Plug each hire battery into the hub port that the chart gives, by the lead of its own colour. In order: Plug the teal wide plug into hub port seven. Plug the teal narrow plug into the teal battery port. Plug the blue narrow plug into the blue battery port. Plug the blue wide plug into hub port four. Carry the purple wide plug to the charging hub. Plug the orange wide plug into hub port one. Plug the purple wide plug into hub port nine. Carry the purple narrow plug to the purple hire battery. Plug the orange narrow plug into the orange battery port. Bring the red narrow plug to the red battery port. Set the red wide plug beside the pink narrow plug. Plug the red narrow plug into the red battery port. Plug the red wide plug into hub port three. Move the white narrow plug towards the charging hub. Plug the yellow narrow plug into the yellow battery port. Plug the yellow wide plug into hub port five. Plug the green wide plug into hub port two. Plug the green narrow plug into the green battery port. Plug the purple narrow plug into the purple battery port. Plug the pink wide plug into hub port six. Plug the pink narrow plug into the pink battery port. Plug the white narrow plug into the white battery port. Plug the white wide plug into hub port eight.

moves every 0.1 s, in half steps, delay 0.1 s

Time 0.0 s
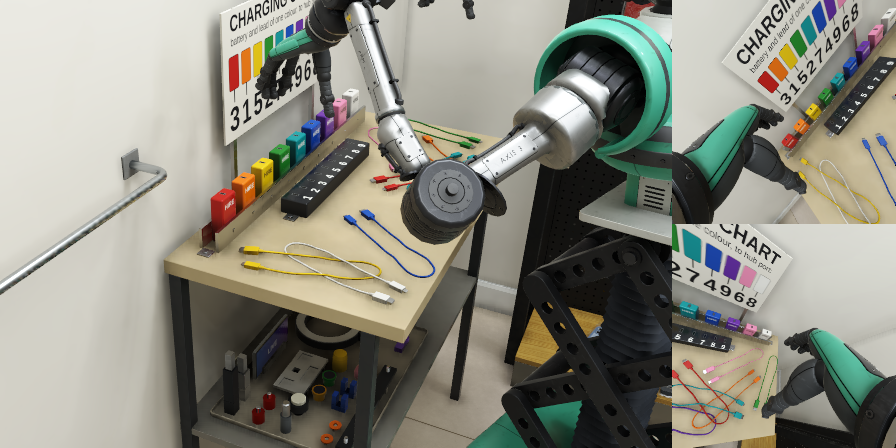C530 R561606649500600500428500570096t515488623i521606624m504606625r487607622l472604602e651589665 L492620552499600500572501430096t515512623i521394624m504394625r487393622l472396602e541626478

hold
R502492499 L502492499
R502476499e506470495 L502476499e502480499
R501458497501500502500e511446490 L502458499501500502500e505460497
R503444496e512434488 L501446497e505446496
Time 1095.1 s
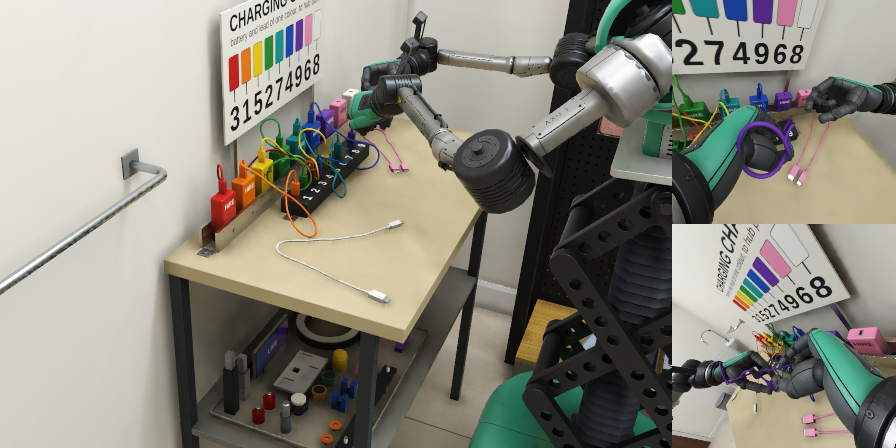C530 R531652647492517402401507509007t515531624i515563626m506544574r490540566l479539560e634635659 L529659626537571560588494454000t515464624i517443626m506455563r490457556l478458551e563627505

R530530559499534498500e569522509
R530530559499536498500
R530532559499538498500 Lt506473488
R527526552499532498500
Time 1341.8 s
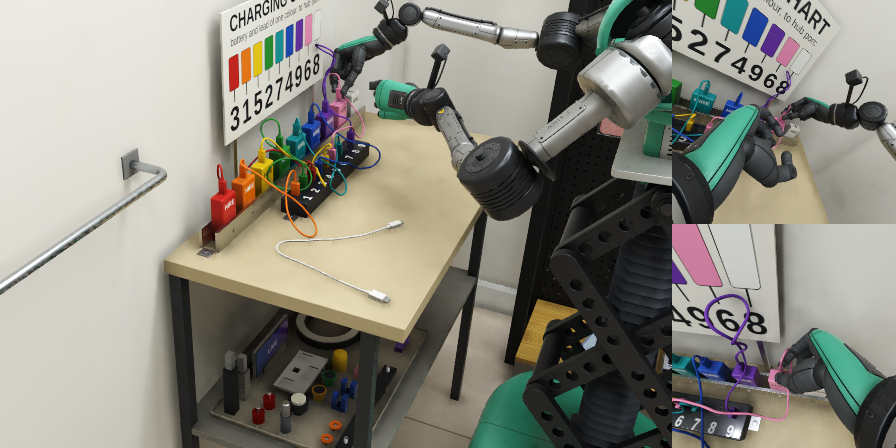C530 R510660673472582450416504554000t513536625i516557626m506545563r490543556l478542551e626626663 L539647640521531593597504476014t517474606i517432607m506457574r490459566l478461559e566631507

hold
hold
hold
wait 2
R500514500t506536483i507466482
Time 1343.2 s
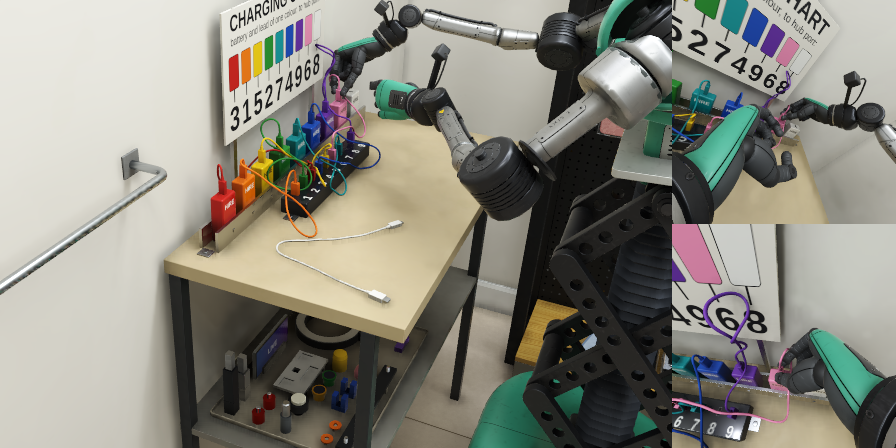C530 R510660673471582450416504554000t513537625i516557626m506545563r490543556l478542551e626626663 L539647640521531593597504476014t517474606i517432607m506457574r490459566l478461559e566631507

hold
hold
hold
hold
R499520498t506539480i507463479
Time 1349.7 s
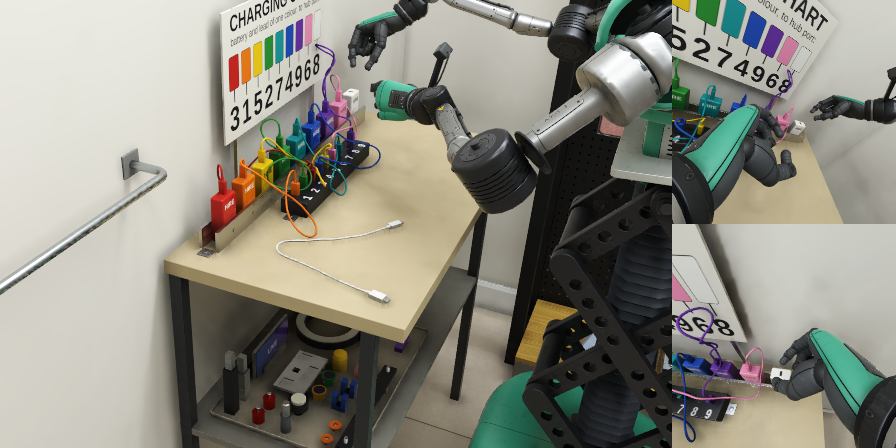C530 R522650689472582450417505555012t515527625i515566626m507543574r490540566l478539560e634623671 L539648635522540589596507473011t517472606i517434607m506457574r490460565l479461559e563626503

L503508442468510516500
L503508442468512516500
L503508442468512516500
L503510442468512516500e483432470
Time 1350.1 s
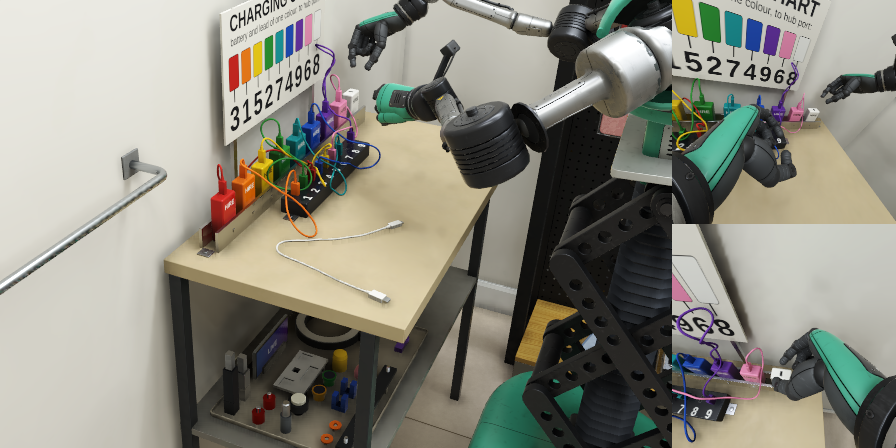C530 R522650689472582450417505555012t515527625i515566626m507543574r490540566l478539560e634623671 L539651622522561576593511464012t517472606i518434608m506457574r490459566l479461560e557612495

Re502494505 L503508442468512516500
L503508442466512517500
L504508444466512517500
L504512444468512516500
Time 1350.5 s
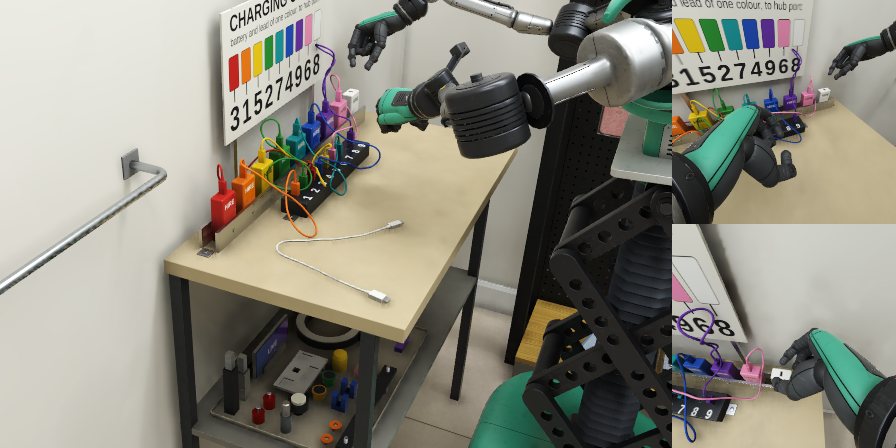C530 R522650689472582450417505555012t515527625i515566626m507543574r490540566l478539560e635623672 L540653609518580557588513454012t517472606i518434608m506457574r490459566l479461560e554599488

L502514445468512516500
L499520442468512516500
L494526441468512516500
L490532441469510518500
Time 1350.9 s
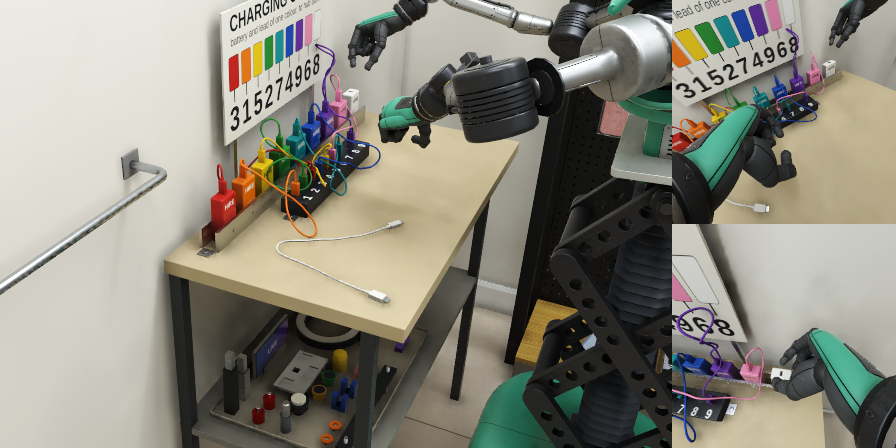C530 R522650689472582450417505555012t515527625i515566626m507543574r490540566l478539560e635623672 L540657596512593536582511445012t517472606i518434608m506457574r490459566l479461560e555592484

L485536441469510518500e503484492
L485540441468510516500
L485540441468512516500
L487542440468512516500
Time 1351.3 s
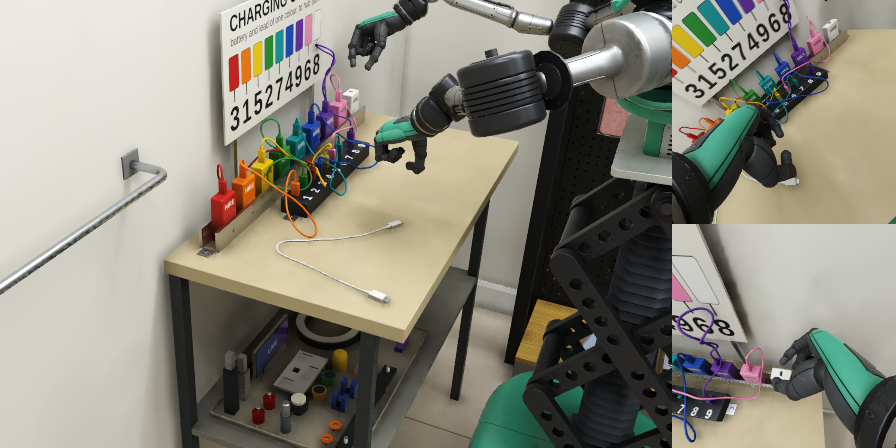C530 R522650689472582450417505555012t515527625i515566626m507543574r490540566l478539560e635623672 L536666583501599513577507436012t517472606i518434608m506457574r490459566l479461560e556589481

L486542443470510515500
L488542453475508513500
L491540465481506511500
L496530480488504507500
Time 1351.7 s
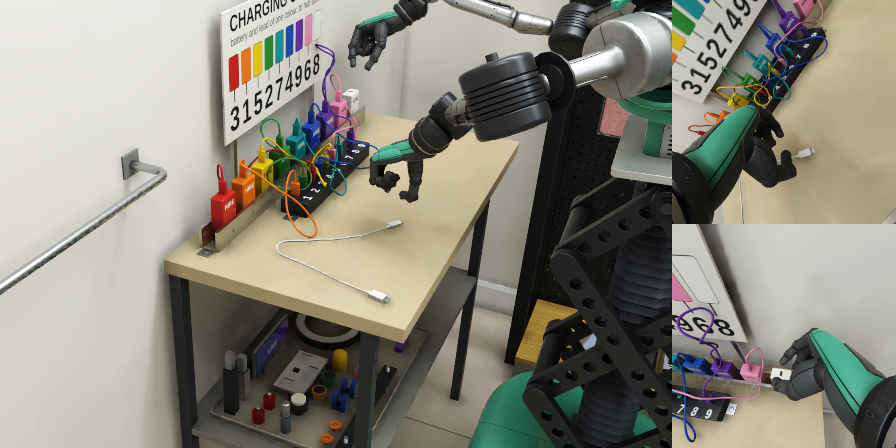C530 R522650689472582450417505555012t515527625i515566626m507543574r490540566l478539560e635623672 L533675571491599493572502430012t517472606i518434608m506457574r490459566l479461560e557590480

L500522491
hold
hold
L500500500
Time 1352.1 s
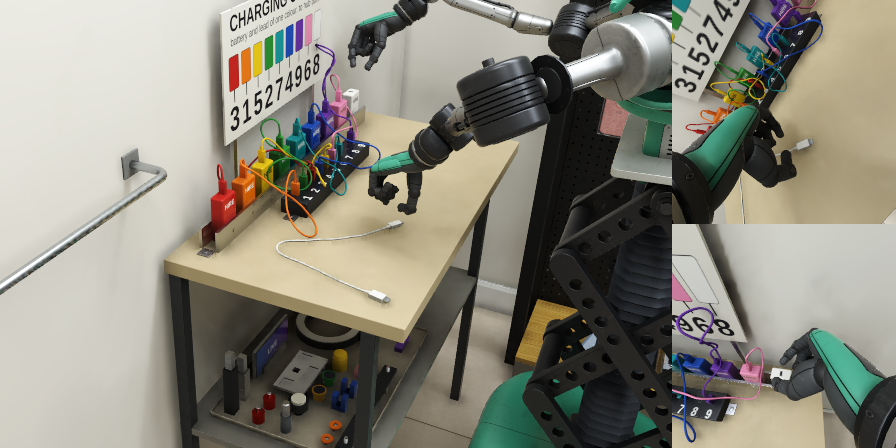C530 R522650689472582450417505555012t515527625i515566626m507543574r490540566l478539560e635623672 L533679569489599490571501429012t517472606i518434608m506457574r490459566l479461560e557591481

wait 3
L503506503502504499500e497496503
L507516506503508497500
L511526510504514494500
L516534513504518494500
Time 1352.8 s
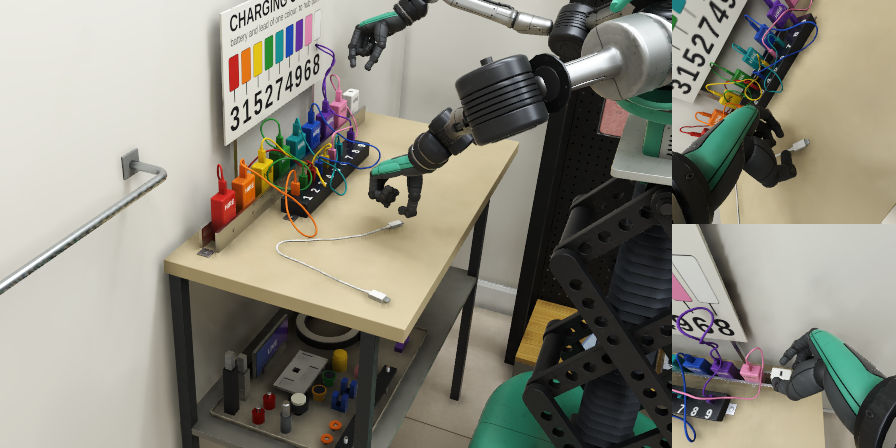C530 R522650689472582450417505555012t515527625i515566626m507543574r490540566l478539560e635623672 L534681570490599491568501427012t517472606i518434608m506457574r490459566l479461560e556591481

L513532510505516496500
L509526505503510497500
L503520503
L503516501502502499500
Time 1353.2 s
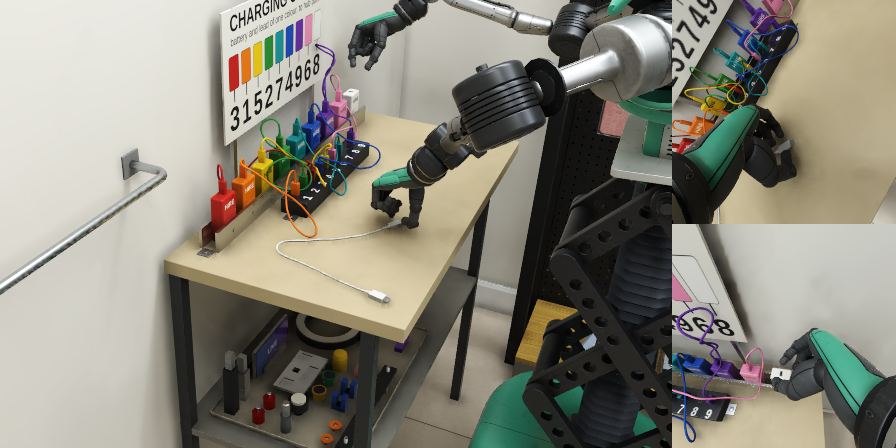C530 R522650689472582450417505555012t515527625i515566626m507543574r490540566l478539560e635623672 L536688572492600494560500420012t517472606i518434608m506457574r490459566l479461560e556594483

L500510500
L500506500500500500500
L501504502
hold
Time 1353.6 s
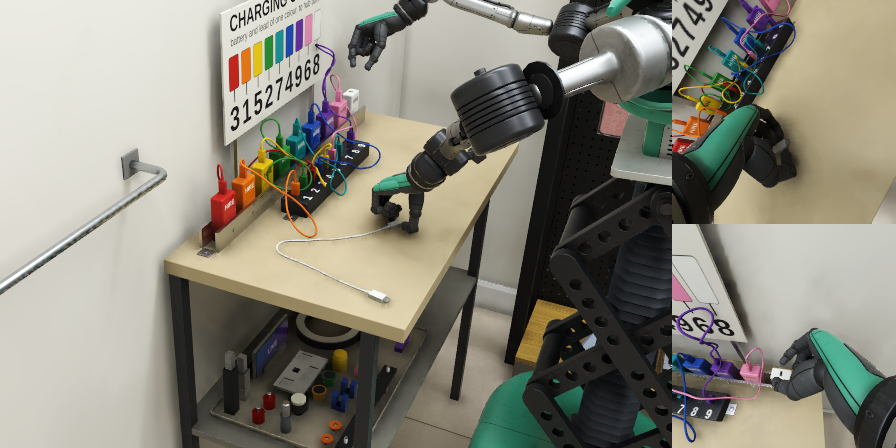C530 R522650689472582450417505555012t515527625i515566626m507543574r490540566l478539560e635623672 L536690572492600495560501420012t517472606i518434607m506457574r490459566l479461560e556595483

hold
L499502498503500503500
L499502498509502507500i499499501
hold
